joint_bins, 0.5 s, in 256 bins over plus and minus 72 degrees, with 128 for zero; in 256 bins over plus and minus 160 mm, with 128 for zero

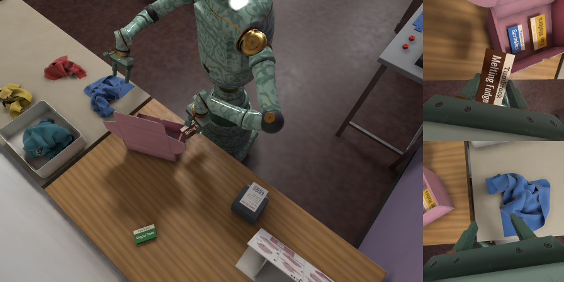R joints 46 35 -42 103 77 -102 51, 539 -192 153, 38 17 -91, 41 -91 0, 72. L joints 64 69 -81 132 87 -83 99, 360 245 136, 17 -16 -97, 17 -97 19, 55. Torso joints 376. Base. Camera 689 953 1334, -26 -43 -86, -86 52 0

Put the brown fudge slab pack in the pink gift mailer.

128 128 128 128 128 128 128 167 141 92 122 121 135 96 203 82 128 128 128 128
